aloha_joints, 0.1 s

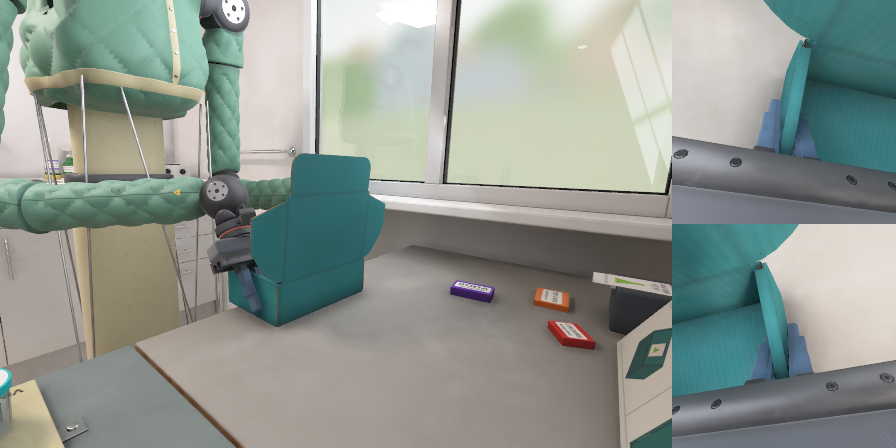R joints 2 14 -41 102 -11 -71 48, 610 -26 768, 54 -2 -84, -4 -100 0, 10. L joints -10 3 -7 106 -2 -64 6, 618 199 766, 53 -1 -85, -3 -100 -1, 9. Torso joints 922. Base. Camera 1059 -353 1004, -64 75 -17, 76 65 2
[-0.182, 0.055, -0.123, 1.856, -0.034, -1.111, 0.111, 0.08, 0.041, 0.252, -0.715, 1.785, -0.196, -1.243, 0.835, 0.09, 0.922, 0.000, 0.000, 0.000]

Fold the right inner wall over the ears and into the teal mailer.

[-0.188, 0.058, -0.126, 1.856, -0.031, -1.088, 0.107, 0.00, 0.043, 0.254, -0.726, 1.765, -0.207, -1.228, 0.858, 0.08, 0.922, 0.000, 0.000, 0.000]
